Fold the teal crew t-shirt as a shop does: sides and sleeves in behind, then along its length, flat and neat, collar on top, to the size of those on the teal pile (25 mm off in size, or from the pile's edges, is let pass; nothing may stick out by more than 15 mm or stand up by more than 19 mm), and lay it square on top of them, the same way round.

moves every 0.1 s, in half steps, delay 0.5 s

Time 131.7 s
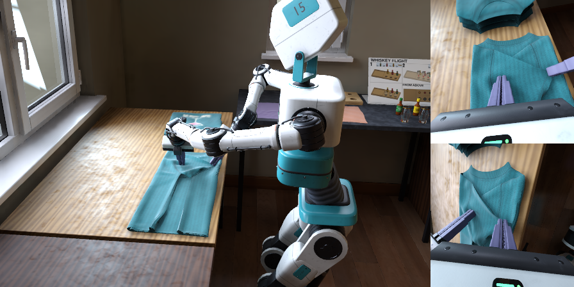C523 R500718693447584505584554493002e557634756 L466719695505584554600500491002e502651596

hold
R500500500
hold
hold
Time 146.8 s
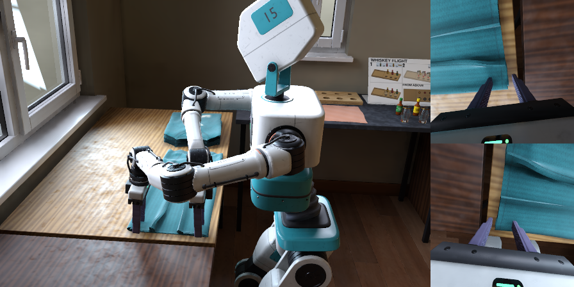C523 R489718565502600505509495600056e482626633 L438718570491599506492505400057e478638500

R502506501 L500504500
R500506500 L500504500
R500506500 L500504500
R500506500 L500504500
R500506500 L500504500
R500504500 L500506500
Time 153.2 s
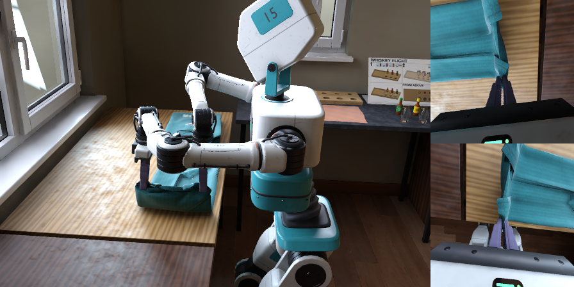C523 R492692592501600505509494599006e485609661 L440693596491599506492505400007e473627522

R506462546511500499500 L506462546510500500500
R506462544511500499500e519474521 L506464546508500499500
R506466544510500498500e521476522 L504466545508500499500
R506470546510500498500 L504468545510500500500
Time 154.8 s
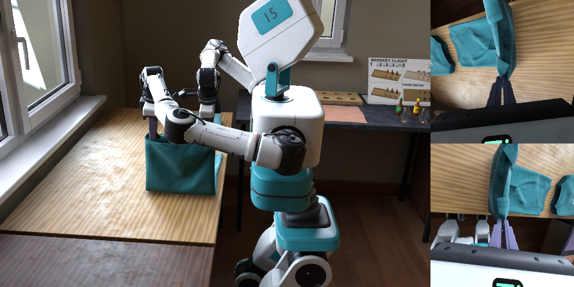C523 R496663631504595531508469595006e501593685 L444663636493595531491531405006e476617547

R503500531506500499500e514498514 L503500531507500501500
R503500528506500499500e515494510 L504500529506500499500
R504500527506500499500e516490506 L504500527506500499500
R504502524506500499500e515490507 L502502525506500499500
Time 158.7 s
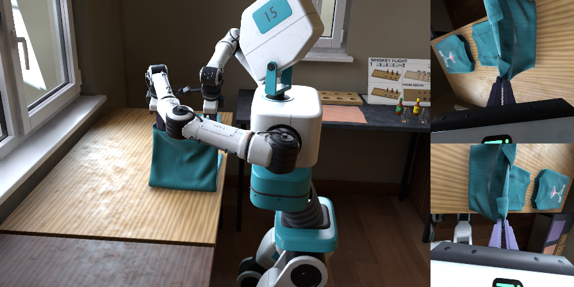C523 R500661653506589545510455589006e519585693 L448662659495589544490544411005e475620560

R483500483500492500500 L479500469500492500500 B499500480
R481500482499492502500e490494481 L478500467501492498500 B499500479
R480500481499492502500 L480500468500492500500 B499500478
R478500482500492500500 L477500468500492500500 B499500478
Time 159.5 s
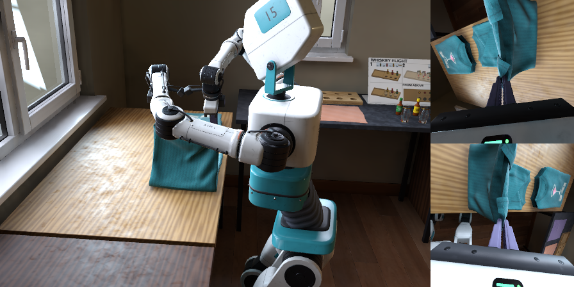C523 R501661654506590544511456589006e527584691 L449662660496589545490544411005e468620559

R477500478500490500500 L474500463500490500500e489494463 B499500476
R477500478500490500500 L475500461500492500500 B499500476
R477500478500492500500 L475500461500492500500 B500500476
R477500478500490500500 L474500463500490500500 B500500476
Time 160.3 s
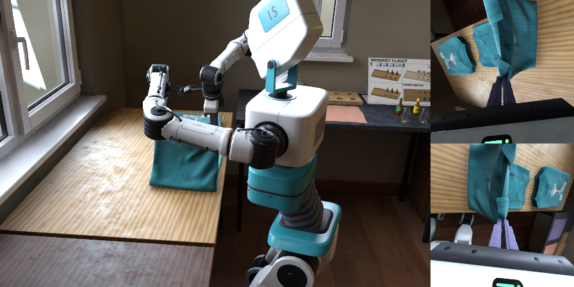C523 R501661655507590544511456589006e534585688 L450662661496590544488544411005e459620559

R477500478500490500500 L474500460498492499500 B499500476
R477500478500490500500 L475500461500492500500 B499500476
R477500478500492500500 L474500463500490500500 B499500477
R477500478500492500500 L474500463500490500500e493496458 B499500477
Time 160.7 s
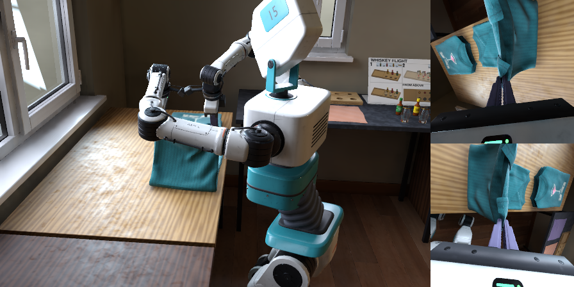C523 R501661655506590544512455589006e538585686 L450662662495589545489544411005e455621559

R477500478500490500500 L475500461500492500500 B499500478
R478500479500490500500 L477500462500492500500 B499500478
R478500479500490500500 L477500462500490500500 B499500479
R477500481499492502500 L477500465500490500500 B500500480
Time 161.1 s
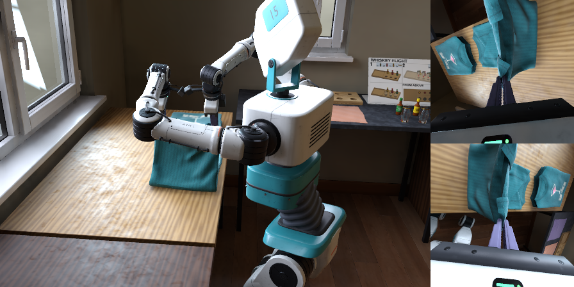C523 R502661655507589544511455589006e542585683 L450662662496590544489543411005e451621559

R478500482499492502500 L477498465500492500500 B500500480
R481500482502492501500e487496479 L477500468500492500500 B499500481
R481500482502492501500e487496479 L480500468500492500500 B499500482
R481498482500492500500e486500483 L480500468500494500500 B499500482
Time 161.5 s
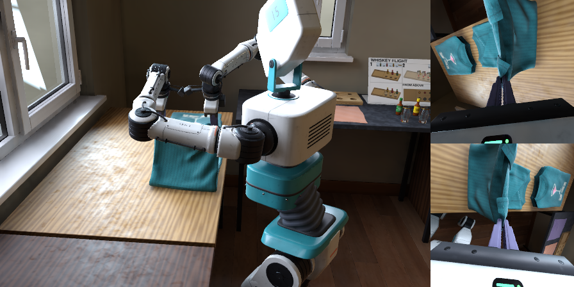C523 R501661655507589544511455589006e545586681 L450662661496590544489543411005e448621559

R480500483500492500500 L479500469500494500500 B499500483
R482500485500492500500 L480502471500492500500 B500500484
R486500483500494500500 L482500472500492500500 B500500485
R484500484500494500500 L482500475500494500500 B499500486
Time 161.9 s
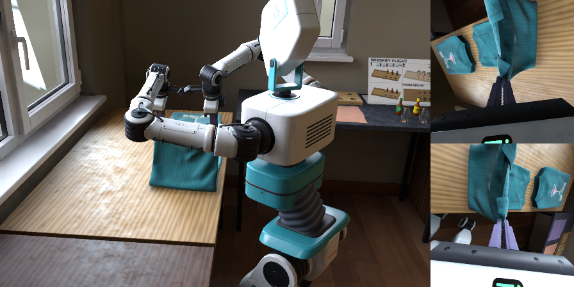C523 R501661654506589544511455589006e548586678 L449662661495590544490543411005e445622559

R486500486500494500500 L484500476500494500500 B499500487
R487500487500494500500 L486500476500494500500 B500500488
R486500489500494500500 L487500479500496500500 B500500489
R486500489 L487500481501496498500 B500500490
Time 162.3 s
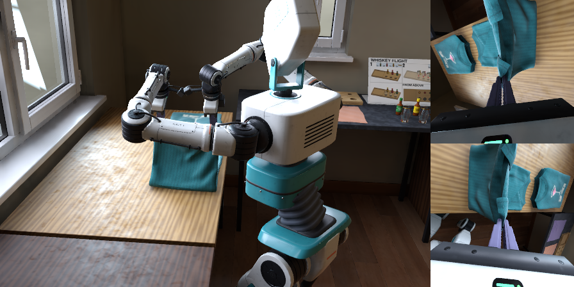C523 R501661654506590544510455589006e550587676 L449662660495590544490544411005e443622559

R490500490502496501500 L488500483501496498500 B499500491
R492500491502496501500 L490500484500496500500 B499500492
R492500491500496500500 L492498485500496500500 B500500494
R491500492 L490498487500496500500 B500500495
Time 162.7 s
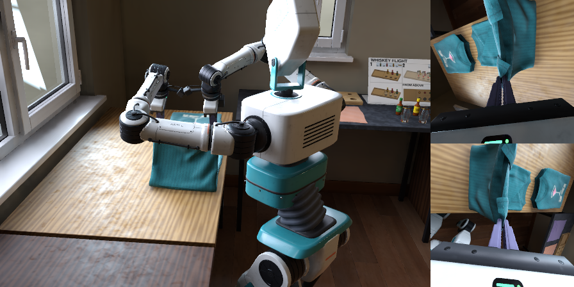C523 R500661654506590544510456589006e551587674 L448662659495590544490543410005e441623559

R492500494500496500500 L492500488 B500500496
R495500496 L495500491500498500500 B500500497
R497500497 L495500493
R498500496 L495502493
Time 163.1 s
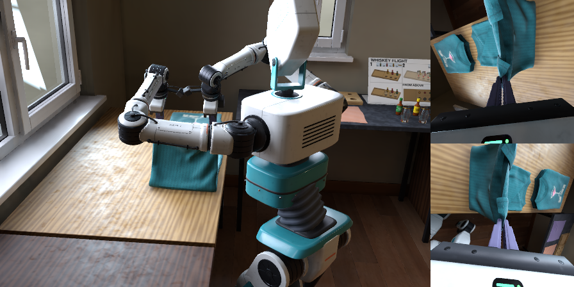C523 R500661653506589545510455589006e552588672 L448662659495590544491544411005e441624558

R501500493500498500500 L499500492502498501500 B502500500
R503498490 L506498489 B504500500
R509500489 L509500489500500500500 B507500500
R513500485 L511502486 B510500500
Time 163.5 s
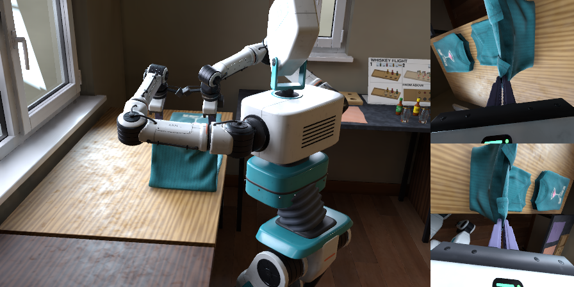C523 R499661653505589544509455589006e552588671 L447662658495590544492544410005e440624557

R514500483 L515500482e501492486 B512500500
R517500483 L517500480 B513500500
R518500481 L518500481 B514500500
R519500480e502488491 L518500481 B514500500
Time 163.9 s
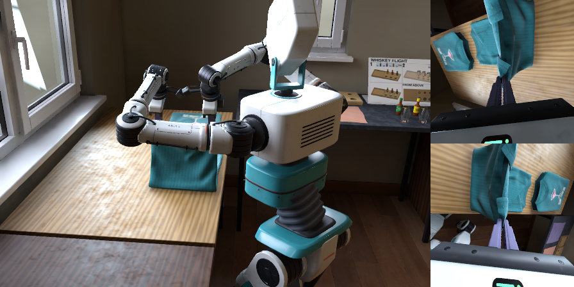C523 R499661652505589544508455589006e551588671 L447662656494589545492544411005e439624556

R517500480 L517500480 B513500500
R515500482 L517500480 B512500500
R516500484 L516500484 B511500500
R512500489 L512500489 B509500500
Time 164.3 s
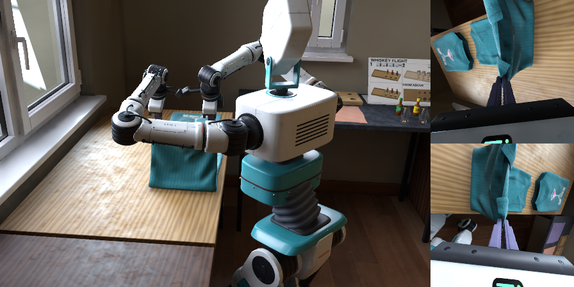C523 R499661652504589545508455589006e548587674 L447662656494589544492544411005e436623556

R506500492 L506500492 B506500500
R505500494 L504498495
hold
hold
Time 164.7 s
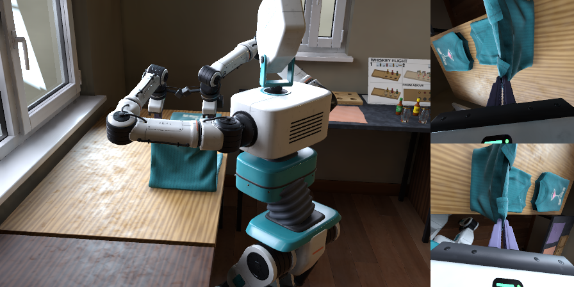C523 R499661652504589545508455589006e545586677 L447662656494589544492544410005e432623557

hold
hold
R500500500 L500500500
hold
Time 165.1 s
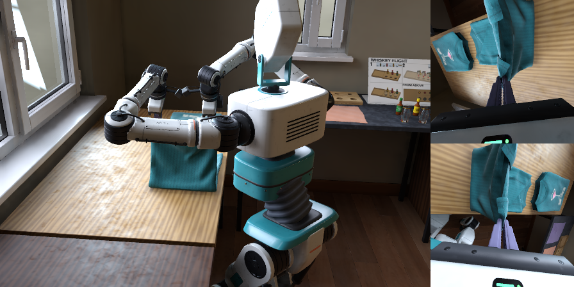C523 R499661652505589544508455589006e543585679 L447662657494590544492544410005e430623558

R500500503 L500500503
R500502510498502499500 L501502511
R502504517497502500500 L502502517500502500500
R502504520497500500500 L502504520499502502500
R502506520 L501504521499500502500
R501506521498500499500 L502504523
R499506523497500500500 L501506524500500500500
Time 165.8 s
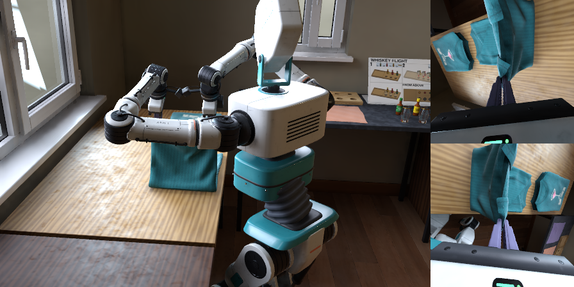C523 R499661652505590544508455589006e543585679 L447662657494590544492544410005e431623558

R501508524 L501508527497500500500
R502510525 L503508528
R503512528497500500500 L503510528
R503514531 L501512530500500500500
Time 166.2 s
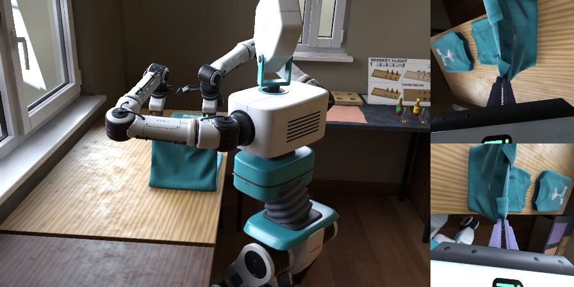C523 R499663657505590543508457590006e545586682 L447663662494590543491543410005e430623563

R503514531497500500500 L502514533497500500500
R503516531 L503516534
R503518534497500500500 L503520534499500502500
R503520534 L503522534499500502500
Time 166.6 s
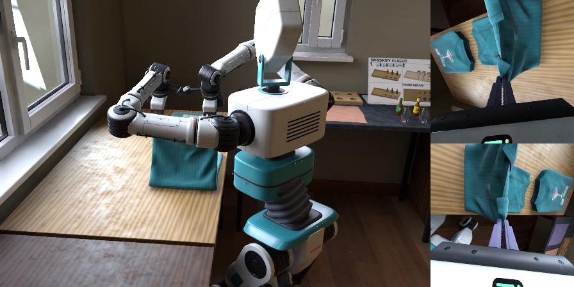C523 R499665662505591541508459591006e547587687 L447665668494591541491541409005e430623569

R504524532497500500500 L505522535497500500500
R503526534 L505524535
R505526535497500500500 L506526536499500502500
R505528535 L506530536499500502500
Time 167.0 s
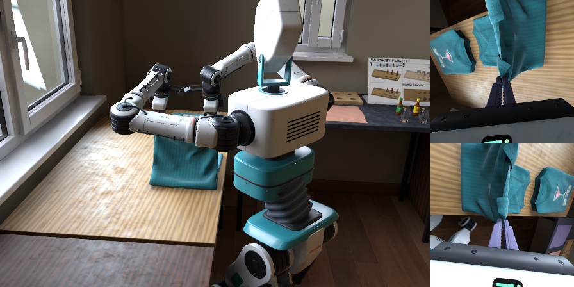C523 R500668670505592539508461592006e550590693 L448668675494592540491539408005e431624577

R506532536497500500500 L503532537497500500500
R505532535e516516521 L503532537
R505534535497500500500e516514518 L503534537499498502500
R503536537 L505534535499498502500
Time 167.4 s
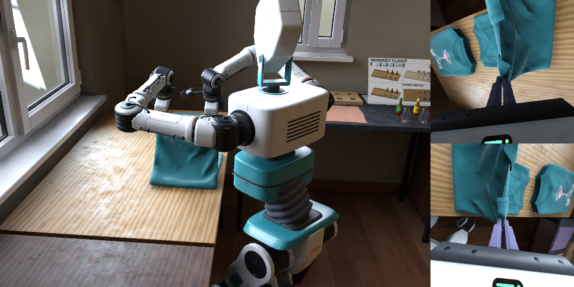C523 R501674677505593537508463592006e553593698 L449674683494592538491537408005e433625585

R503536537497500500500 L505536535497500500500e518506538
R503538534 L503538537
R504538532499500502500 L503538537499500502500
R504540532496500502500 L504540532499500502500
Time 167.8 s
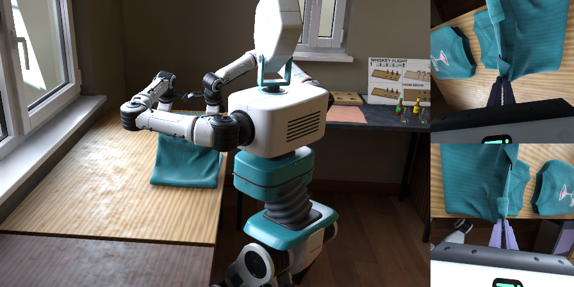C523 R502681685505594535508465593006e557597704 L450681691494593536491535407005e436628594

R504538532 L504538532
R503538531 L504538532497500500500
R503538528497500500500 L503538531
R503538528 L504538529
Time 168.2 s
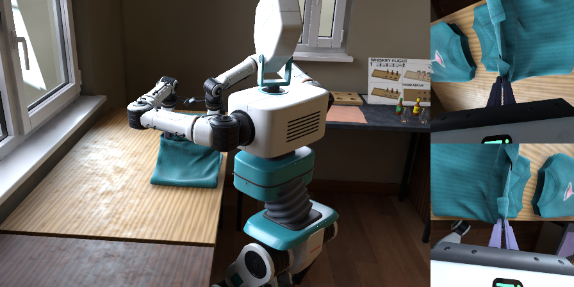C523 R503689693505594533509467594006e560602708 L451689699493594533491533406005e439630602

R504538527 L504538527499500502500
R502536525499500502500 L502536525
R504534524497500500500 L502534525
R502532523 L502532523499500502500
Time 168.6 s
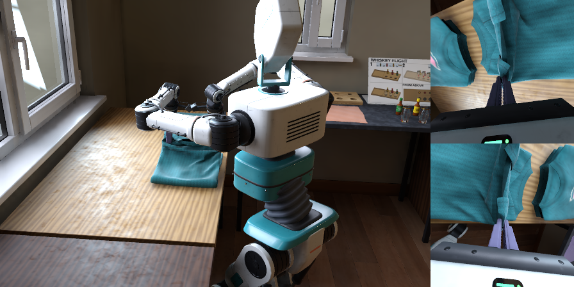C523 R503698700504595531508469595006e563607712 L452698706493595531491530405005e444634610

R502532520 L502530520
R502530520499500502500 L502528520500500500500
R503526515 L502526520500500500500
R503518513 L503520513
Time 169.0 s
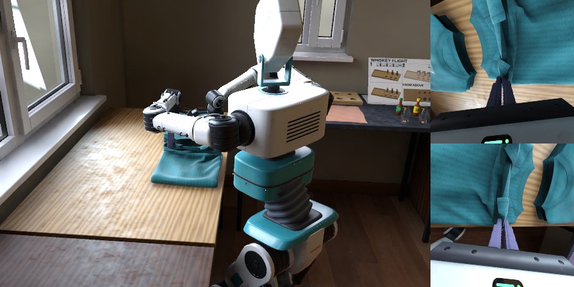C523 R504707706504596529509471595006e565613714 L452707712493595530491529405005e450638617

R501508506 L501508506
L499502502500500500500
L500500500
hold
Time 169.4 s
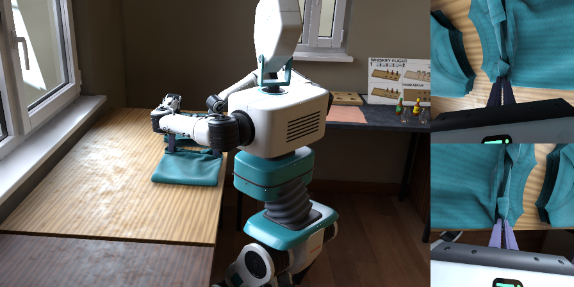C523 R505713711504596528509472596006e566617716 L453713717493595529491528405005e456642622

hold
R500498503498500499506 L499498504498500499510
R501498506498500499515 L499498507498500499517
R501498508 L501498508
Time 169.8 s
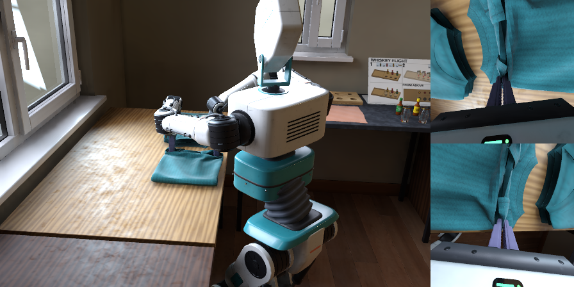C523 R505715712503596528509472596006e566618716 L453715718493595529491528404005e459643624

R501498508500500500524 L501498508502500501526
R501496511 L502496510
R501496511500500500512 L501496511500500500509
R501498511 L501496511
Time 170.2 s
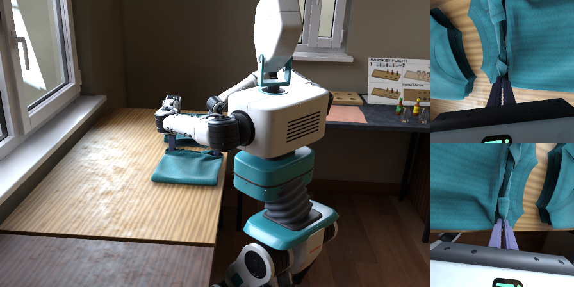C523 R505715712504596527509472596006e566618716 L453715719493596528491528404005e459643625

R501498511500500500509 L501498511500500500509
R501496511 L501498511
R501496511502500501503 L501496511
R501496508 L501496508
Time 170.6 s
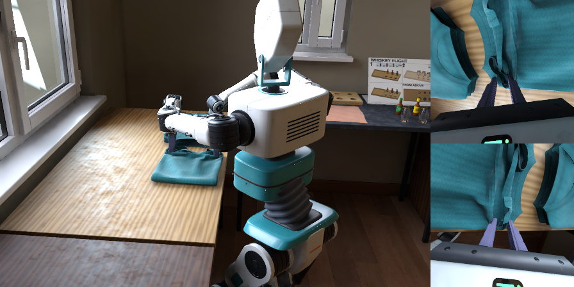C523 R505714714504596527509472596039e567618717 L453714721493596529491528404040e462643626

R501498506500500500500 L501498506
hold
L502500501500500500503
L500500500
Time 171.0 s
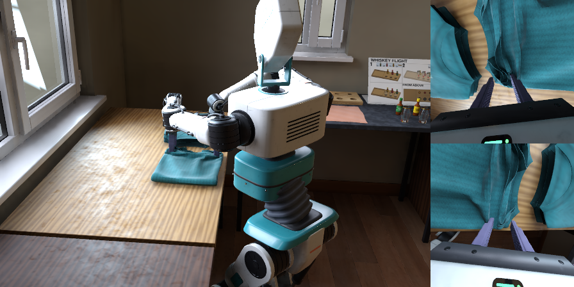C523 R505714717504596527509472596051e568618717 L453714723493596528491528404049e466642629

hold
hold
L500500500
hold
hold
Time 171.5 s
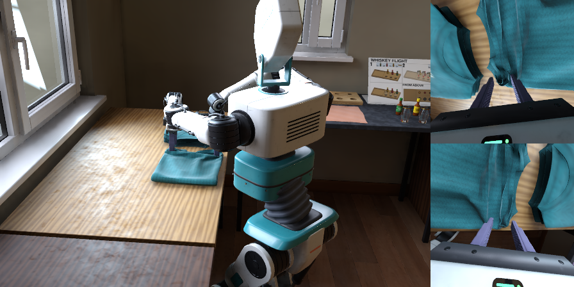C523 R505713718504596528509472596051e569618717 L454713724493596528491528404049e468641631

R500494500 L500494500
R500486500 L500488500
R498478499e504482498 L500478497
R498470496e503478497 L501470496
R499462494e505476497 L499460494
R499454492 L499454492
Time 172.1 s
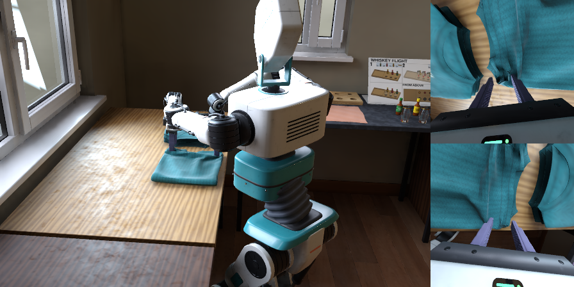C523 R505713718504596528509472596051e569618717 L454713724493596528491528404052e468641631

R500448487 L499448486
R498444483 L496444483e473468483
R498444480 L498446480e473464483
R499448479 L499448479
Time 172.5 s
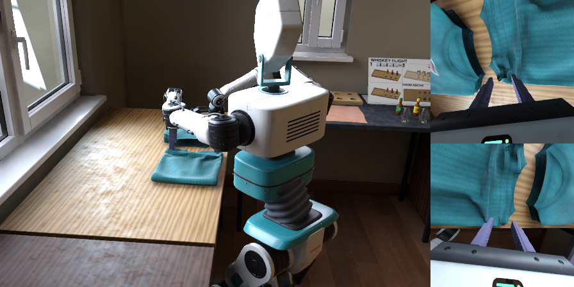C523 R505707717504596528509472596051e570615717 L454707724493596528491528404052e466639630

R500458482 L500458482
R497468487 L499468486
R498484493 L501484493
hold
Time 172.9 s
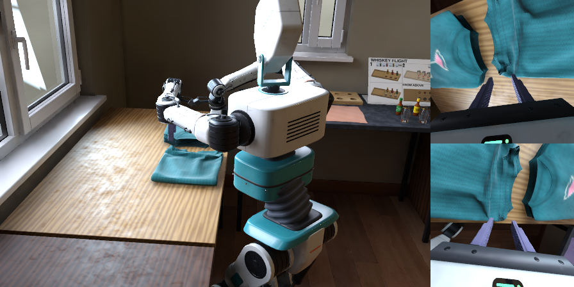C523 R505696714503596528509472596051e571609716 L453696721493596529491528404052e460634627

hold
hold
R493502502497500500494 L500500487498494499503
R486500507497500500487 L502498476498486499505
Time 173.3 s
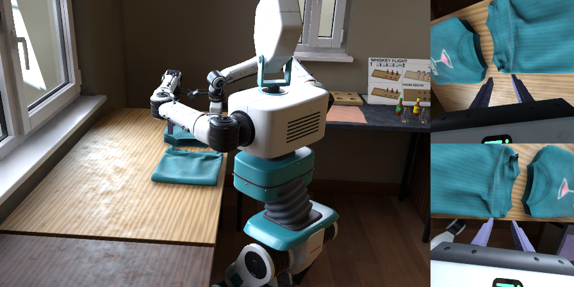C523 R505687710503596528509472596051e572604714 L453687717493596529491528404052e456628623

R484500507497500500500 L503498468498482499500
R484500507497500500481 L502498466497482497507
R481502507497500500500 L503498461497480495500
R479502506496500502494 L506498458497478495500
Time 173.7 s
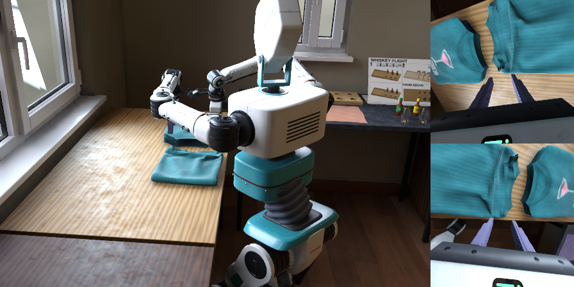C523 R504687710504596527509472596051e571604714 L453687717493596528492528404052e456628623

R476502504496500502500 L507500457497476495500
R476502501496500502494 L509500455497474495505
R474506497494500501500 L510500451497472495500
R473508495494500501500 L509500448495470493500
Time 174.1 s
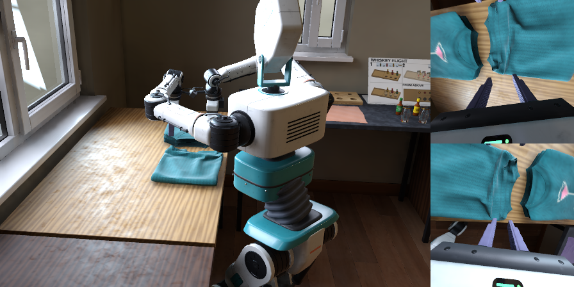C523 R501687712504597525509475596032e570605714 L454686709491596526505526404059e451628618

R471512491494500501500 L512500448495470493500
R471514489496500502500 L515502447495470493500e484496476
R469516487496500502500 L516506446495468493500e485494477
R469518487493500502500 L517508442495468493500
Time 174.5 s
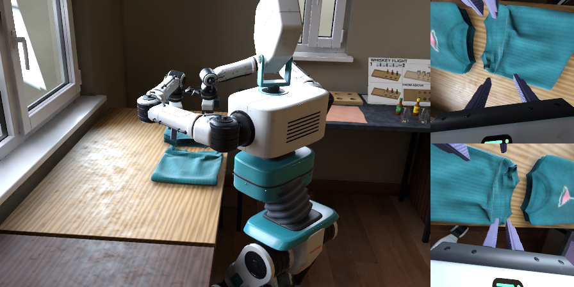C523 R495688713503598521509479597020e566607713 L456686699490597522525524406064e446628612

R472524484493500502500 L520514438495468493500
R472522484496500502500 L523518438495466493500
R476524485494500501500 L526522441494466492500
R479524488493500502500 L523526444494468492500
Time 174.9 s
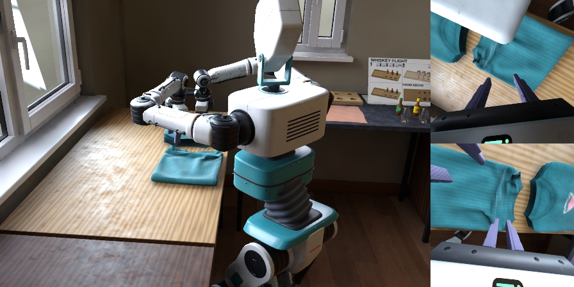C523 R489690711503598517509483598020e561609711 L459686688490598517548520415064e442627606

R483524489493500502500 L521528450495468493500
R486522491496500502500 L521530455495468493500
R489524494496500502500 L518530463494470495500
R492524494494500501500 L514530470494470495500e495512488
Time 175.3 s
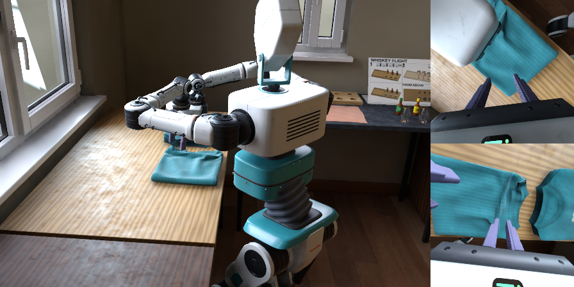C523 R482695707502599512509487599020e555614709 L463690674490599512569515429064e438629599

R492526494494498501500 L511532478497472495500e498512493
R494524495496500502500 L508532484497474495500e498514493
R495524496496500502500 L506534487497476495500
R497524497494500501500 L505538491497476495500
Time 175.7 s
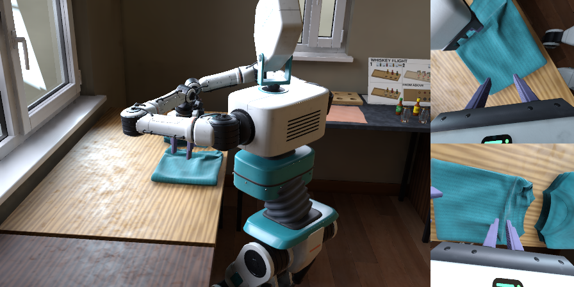C523 R479701705501600508510492599020e551618708 L468696663493600507585509448064e436633594

R497522497 L504540493498478496500
R498522496497500500500 L502536494498480496500
R498520499497500500500 L501532496497484497500
R498516499496500502500 L501530498498486499500
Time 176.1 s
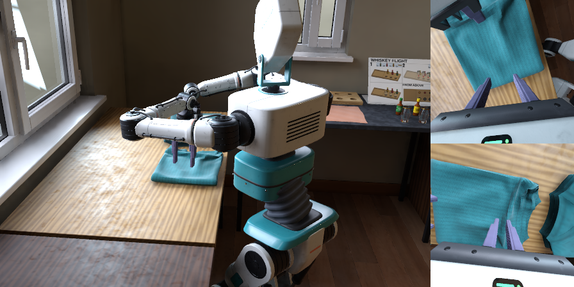C523 R477706703501600504509496599020e550622707 L471703659496600503595505468064e435636592

R500510497 L503518500
L500504500500498500500
L500500500
hold
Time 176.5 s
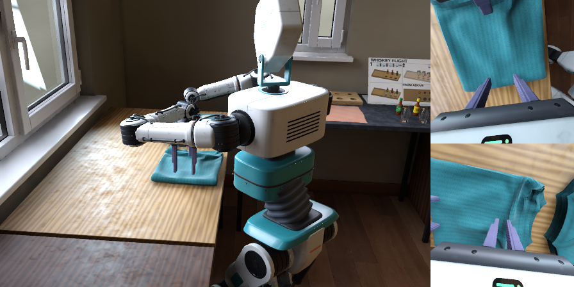C523 R477711703501600501509499600020e549626707 L471711657499600500599501484064e435641591

hold
R500502500 L500502500
L500504500
R500504500 L500504500
R500504500
